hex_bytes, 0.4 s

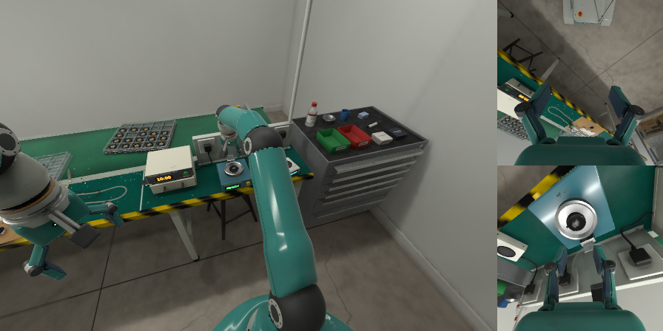R -74 572 685, 3 97 24, -98 -2 19, 46. L -292 358 159, 0 100 0, -48 0 -88, 96. Camera 725, 0 69 73, 100 0 0

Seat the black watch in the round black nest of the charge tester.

8EF7B29708D48C0A9185A800800800800800800000
